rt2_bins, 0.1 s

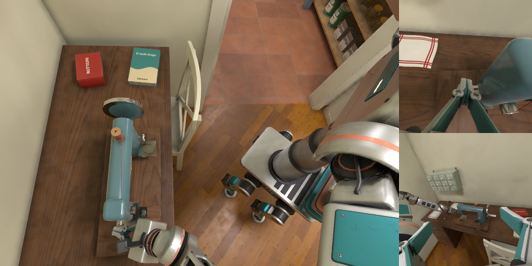R 356 48 676, 27 89 -35, 95 -30 -2, 144. L 399 733 144, 60 35 -72, 51 -86 0, 0. Camera 280 613 918, 18 -35 -92, -75 -65 10

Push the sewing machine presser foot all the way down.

0 128 128 128 128 128 128 0 128 128 124 128 128 128 255
